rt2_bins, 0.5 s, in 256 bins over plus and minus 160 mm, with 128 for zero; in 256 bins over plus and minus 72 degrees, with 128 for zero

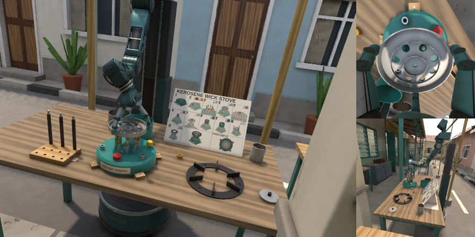R 474 163 173, 0 -1 -100, 34 -94 1, 148, tips 0 -88 150, 74 43 151, -76 44 150. Base. Camera 1309 621 595, -89 -26 -36, -32 94 12

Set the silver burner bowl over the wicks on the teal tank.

0 128 129 119 128 128 128 8 128 128 128 129 128 128 128 127 128 128 128 128
